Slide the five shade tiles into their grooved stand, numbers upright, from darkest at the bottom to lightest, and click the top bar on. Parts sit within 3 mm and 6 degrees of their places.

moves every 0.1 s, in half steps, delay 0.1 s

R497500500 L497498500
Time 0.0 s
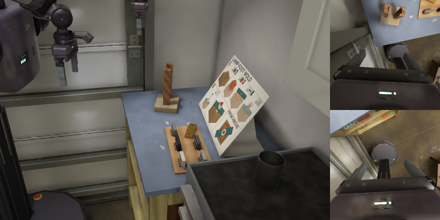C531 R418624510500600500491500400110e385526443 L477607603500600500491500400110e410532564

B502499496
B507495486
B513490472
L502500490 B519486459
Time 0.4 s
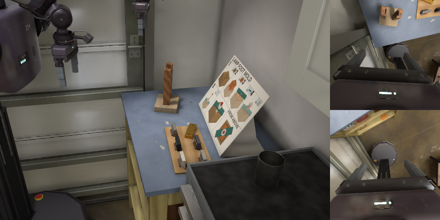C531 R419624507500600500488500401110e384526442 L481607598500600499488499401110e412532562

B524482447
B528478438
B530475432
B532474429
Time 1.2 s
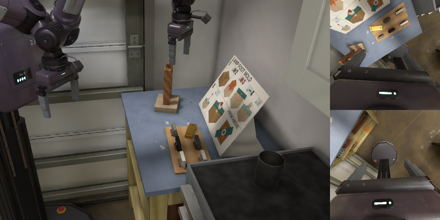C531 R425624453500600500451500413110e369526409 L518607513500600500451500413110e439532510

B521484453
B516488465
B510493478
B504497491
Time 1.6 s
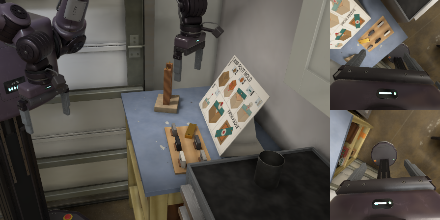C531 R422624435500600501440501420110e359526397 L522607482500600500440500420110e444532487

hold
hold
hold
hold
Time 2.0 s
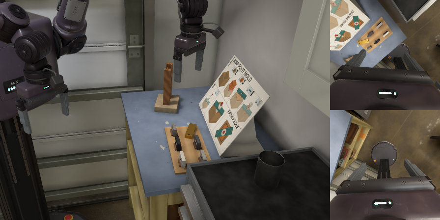C531 R422624435500600500439500421110e358526396 L522607482500600500439500420110e444532485

hold
hold
hold
hold
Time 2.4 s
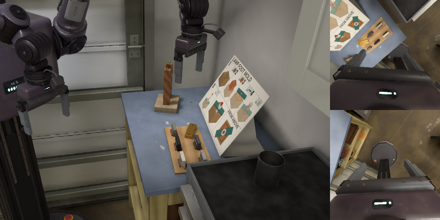C531 R422624434500600500439500421110e359526396 L522607481500600500439500420110e445533485

hold
L495504509498486501460
L491512518498470501460
L494520524500464500460
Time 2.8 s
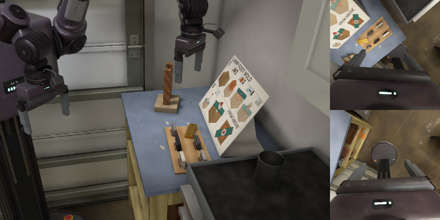C531 R422624435500600500439500421110e359526396 L522608483499600499446499416110e445532485

L495528525502464499500
L495532522502466499460
L498530520503468500460
L499526514503468500460
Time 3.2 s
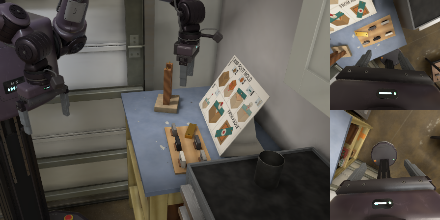C531 R422624435500600500439500421110e359526396 L521614488500600500470500405071e444533483

L497524513502466499464e504502499
L497524513502464499500e504500502
L497526513502464499500
L496530514502464499500
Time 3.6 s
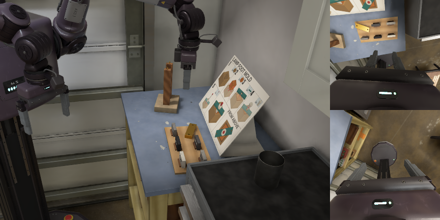C531 R422624435500600500439500421110e359526396 L521620490500600501497501400035e445534483

L496532511499464498500
L495534512499464498500
L496538514500464500500
L495542512500464500500
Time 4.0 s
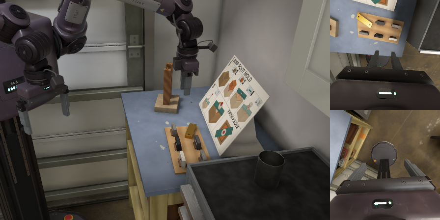C531 R422624435500600500439500421110e359526396 L521628493500600501525501403034e446535482

L493542514500464500500e515508503
L494546515500464500500e517508504
L494548515499466498500
L493548514500466497500
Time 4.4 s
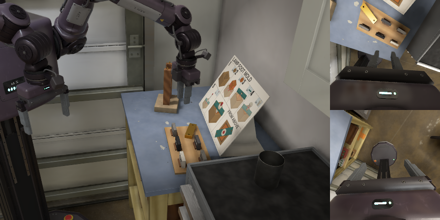C531 R422624435500600500439500421110e359526396 L520639496499600501551501414034e450537482

L493546514502464499500
L495542512500464500500
L493540511499464498500
L495540512499464498500
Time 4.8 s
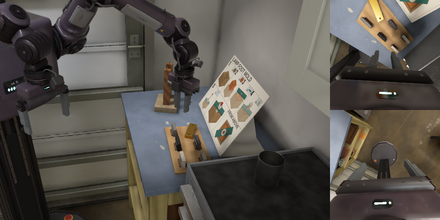C531 R422624435500600500439500421110e359526396 L520649499499600501573501431034e454540482

L495540512500466500500e525510511
L493542511500466500500
L493542511499464498500e523522496
L493542511500464500500e522532489
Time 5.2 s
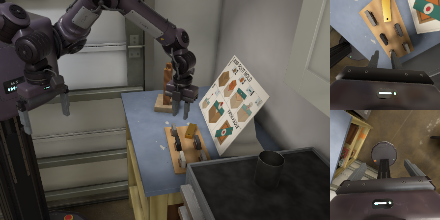C531 R422624435500600500439500421110e359526396 L519659501500600500589500454034e458542483

L496540508500464500500e521536485
L495538507499464498500e518534485
L495536507500464497500e517534486
L497534505502464499500e515534487
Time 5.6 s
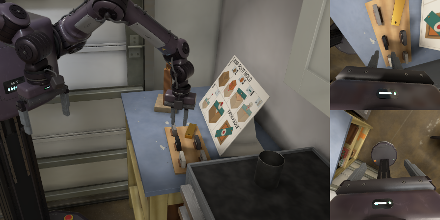C531 R422624435500600500439500421110e359526396 L518668503500600500598500480034e463549481

L497532503500466500500e516528494
L497530503500468500500e515526496
L497524503500470500500e511526491
L497512500500482500500e505518493
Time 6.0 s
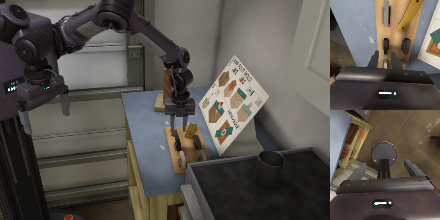C531 R422624435500600500439500421110e359526396 L518676504500600500600500506034e466556479

hold
L497498500
hold
hold
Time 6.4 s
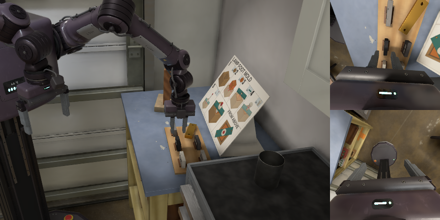C531 R422624435500600500439500421110e358526396 L518677504500600500599500512034e466558478

hold
L497498500
L494496499
hold
L497498500
hold
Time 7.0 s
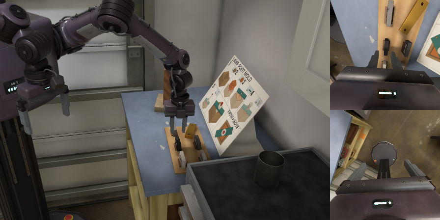C531 R422624435500600500439500421110e358526397 L518676504500600500599500511034e466557478

hold
L498514501
L501530502e515532493
L503542503e515546487
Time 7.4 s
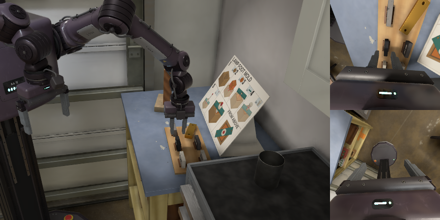C531 R422624435500600500439500421110e358526397 L518679504500600500599500512034e467558478

L501546502499498498485e518546493
L500542500
L498530501e509532495
L498514501
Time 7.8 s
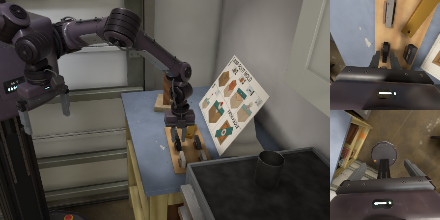C531 R422624435500600500439500421110e359526396 L519689504500600500599500512021e470567476

L497502500
L497498500
L497498500500500500481
hold
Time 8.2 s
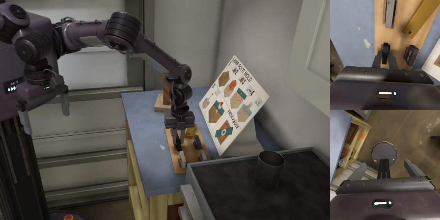C531 R422624435500600500439500421110e359526396 L519690504500600500599500512014e471570476

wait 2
L497496500
L497480500
L497458503
L496432514
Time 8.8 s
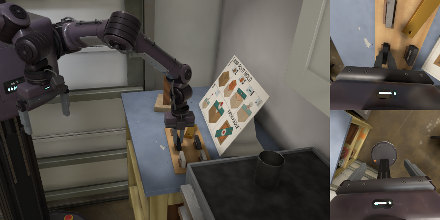C531 R422624435500600500439500421110e359526396 L519688504500600499599500512013e470569475

L493416526500502500500
L491414549500506500500
L489422569501508502500
L490432581501508502500e506466532
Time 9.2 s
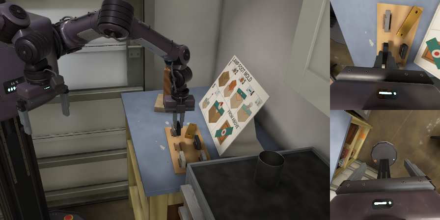C531 R422624435500600500439500421110e359526396 L518672510500600500599500510013e466559476

L491436586500508500500e509468536
L489438587500508500500e512474537
L487438588500508500500e513476538
L486438587500506500500e513476541
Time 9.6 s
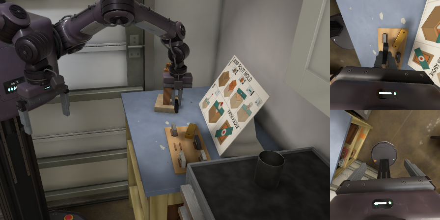C531 R422624435500600500439500421110e359526396 L516657529500600500600500504013e467552484

L488436585501506502500e513478544
L489436587501508502500e510478546
L487438588502508499500e511480551
L487444591502508499500e513482557
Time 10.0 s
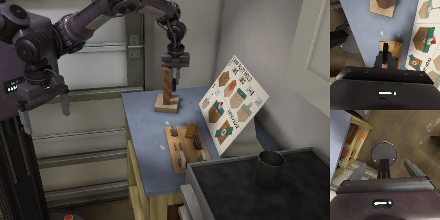C531 R422624435500600500439500421110e359526396 L514643549500600500600500498013e470547494

L487454594500508500500
L486472600500508500500
L486486602500508500500
L486498600500508500500
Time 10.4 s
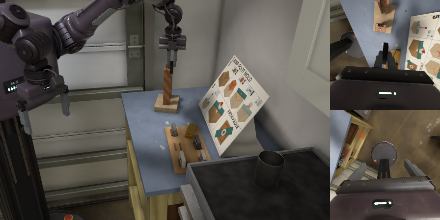C531 R422624435500600500439500421110e359526396 L512634570500600500600500492013e474544508

L487504591502508499500
L489504569
L492502543502502499500
L494500518
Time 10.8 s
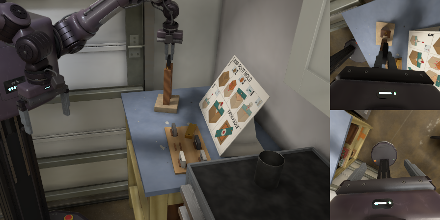C531 R422624435500600500439500421110e359526396 L510635590500600500599500487013e478546524

hold
hold
L497498500
L496500501
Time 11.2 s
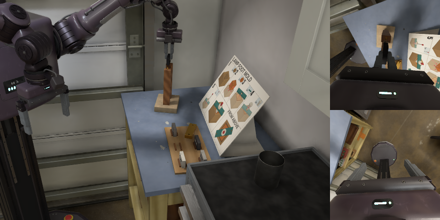C531 R422624435500600500439500421110e358526396 L509635592500600500599500486013e478547526

L496510501
L497518500500502500500
L497520497
L496518498
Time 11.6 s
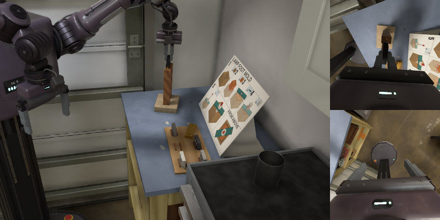C531 R422624435500600500439500421110e359526396 L509637593500600500599500486013e479548526

L497522500
L496530501e506512508
L496548501e510518510
L497562500
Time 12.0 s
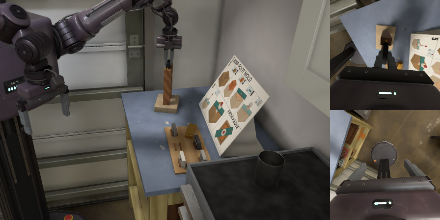C531 R422624435500600500439500421110e358526396 L509643592500600500599500485013e480550526

L497568500
L496566498
L496552498
L497536500
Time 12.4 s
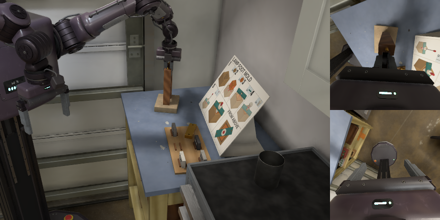C531 R422624435500600500439500421110e358526396 L509658592500600500599500485013e484557528

L496516501
hold
hold
L496498498500500500511
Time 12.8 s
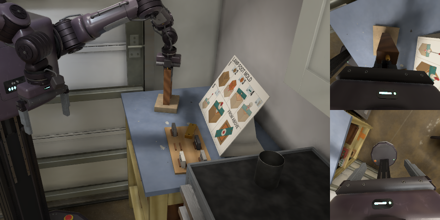C531 R422624435500600500439500421110e358526396 L509664592500600500599500486013e485560529

hold
hold
hold
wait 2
L497494500
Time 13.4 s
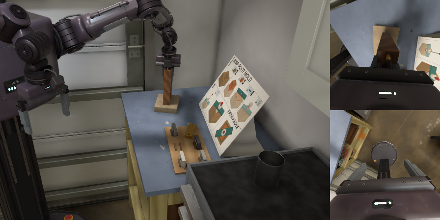C531 R422624435500600500439500421110e358526396 L509664592500600500599500486024e485560529

L497480500
L497462500
L497438500
L499416498e478458492
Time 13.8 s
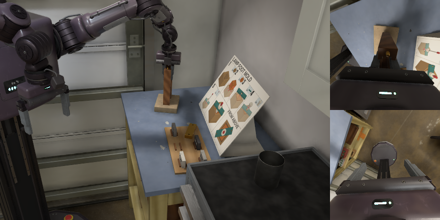C531 R422624435500600500439500421110e359526396 L509660592500600500599500486024e485558528

L499402496
L501404486500500500510
L511432457500496500500
L523464424498494501500
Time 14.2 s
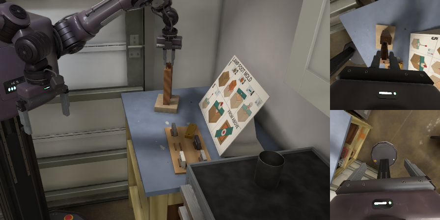C531 R422624435500600500439500421110e358526396 L510640591500600500599500485024e479548525

L529488406498492501500
L530506405500492500500
L528522409500492500500e490500444
L527532410500492500500e490504451
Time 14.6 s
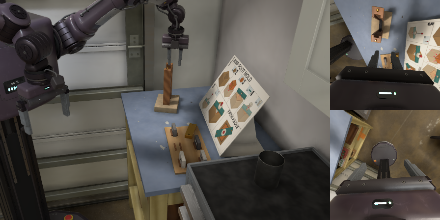C531 R422624435500600500439500421110e359526396 L516636572500600500600500491034e476546511

L527540413500494500500
L526546416500494500500
L526548416499494498500
L525550417499494498500
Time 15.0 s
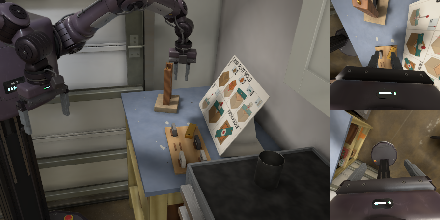C531 R422624435500600500439500421110e359526396 L523645553499600500600501497034e474548501

L525550417500492500500
L528548417500492500500
L526548419499494498500e502522477
L526548419499494498500e503522482
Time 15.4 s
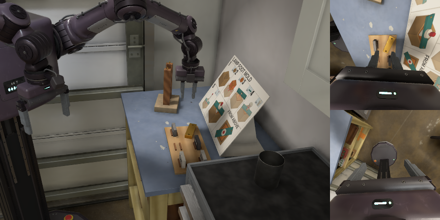C531 R422624435500600500439500421110e359526396 L529657534499600500600501502034e475553493

L526548419500492497500e506528482
L525550420502492499500
L521554428500494500500
L518556441499494498500
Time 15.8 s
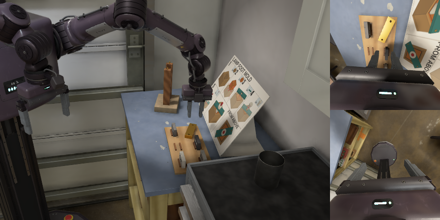C531 R422624435500600500439500421110e358526396 L536669516500600501600500508034e475559489

L509548464e513546487
L501534486500496500500e507544484
L499516496e505530491
L497502500499500498500
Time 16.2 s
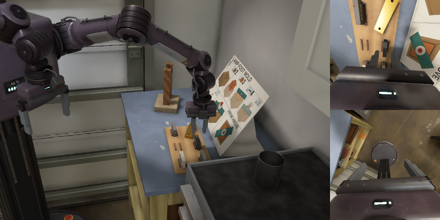C531 R422624435500600500439500421110e358526396 L539679507499600500599500512034e478568486

hold
hold
hold
hold
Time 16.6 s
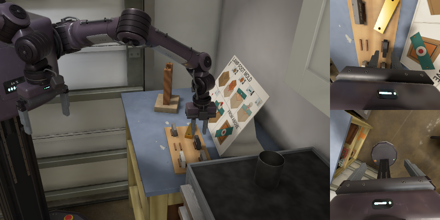C531 R422624435500600500439500421110e359526396 L539680507500600500599500512034e478569485

L497510500
L497522500
L497530500e507534496
L497532500500500500485e505542491
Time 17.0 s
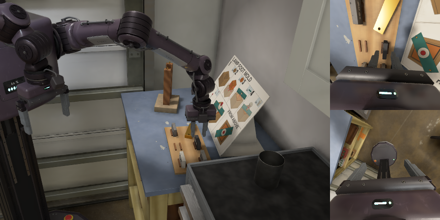C531 R422624435500600500439500421110e359526396 L539684507500600500599500512034e478571485

L496528498e506532498
L496520498
L497510500
L497502500
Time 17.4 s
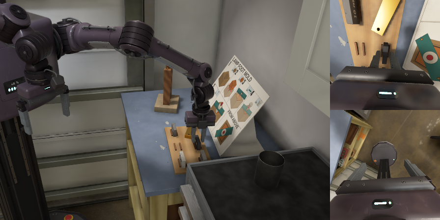C531 R422624435500600500439500421110e358526396 L538690507500600500599500512020e479578484

hold
L497498500500500500481
hold
hold
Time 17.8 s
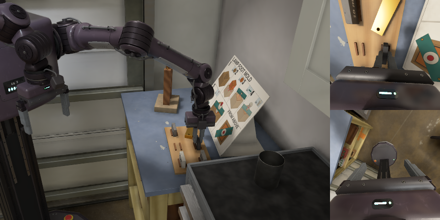C531 R422624435500600500439500421110e358526396 L539690507500600500599500512013e480578485

hold
L497494500
L497478500
L497458503
L492432512
L488412526500502500500
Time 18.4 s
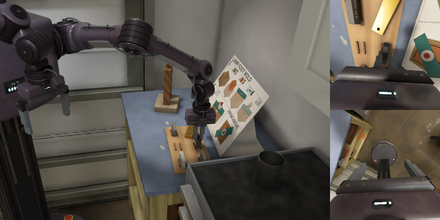C531 R422624435500600500439500421110e358526396 L539686507500600500599500512013e479575484

L480412548500506500500
L472424567500508500500
L470432580500508500500e497462518
L470436582500508500500e500464526
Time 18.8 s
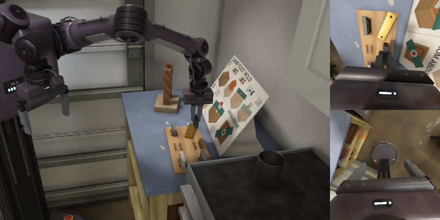C531 R422624435500600500439500421110e358526396 L535668517500600500600500508013e475565484

L468438584501508502500e502470527
L466438585501506502500
L468436584500506500500
L468436584500508500500
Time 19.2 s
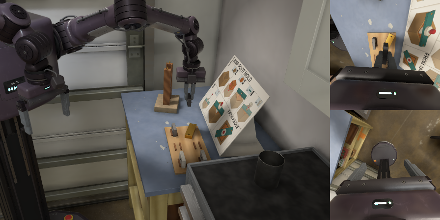C531 R422624435500600500439500421110e359526396 L529654536500600500600500502013e475557490

L468438584500508500500e501464546
L466440585500508500500e495456554
L468444589501508502500e499468555
L466452593501508502500e499472558
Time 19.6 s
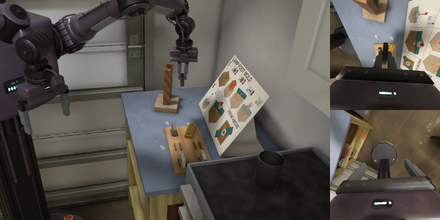C531 R422624435500600500439500421110e359526396 L522640555500600499600500496013e475549500

L464470595502508499500e500474565
L464486597502506499500e508490566
L464498595500506500500e515506565
L466504588500508500500e514512564
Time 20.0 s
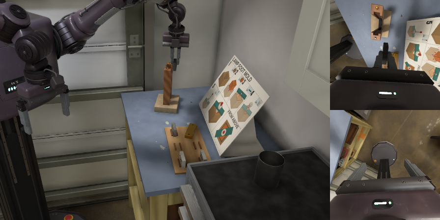C531 R422624435500600500439500421110e359526396 L515633576500600500600500490013e476545514

L474506566
L483502542
L490498519503502500500
L493498504
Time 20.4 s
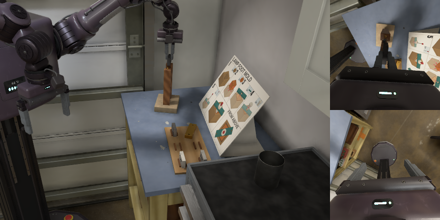C531 R422624435500600500439500421110e358526396 L510635592500600500599500487013e478547525

hold
hold
L497510500
L497520500
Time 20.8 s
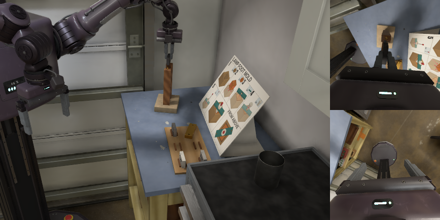C531 R422624434500600500439500421110e358526396 L509635592500600501599500486013e478547525

L497520500
L497518500
L496522498
L496530498
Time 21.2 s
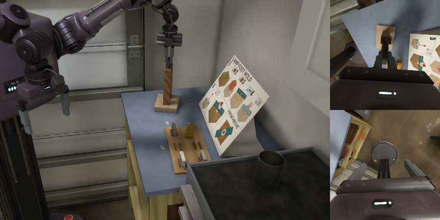C531 R422624435500600500439500421110e358526396 L509640592500600500599500486013e480549526

L497546500
L497562500
L497568500
L497566500e514528517
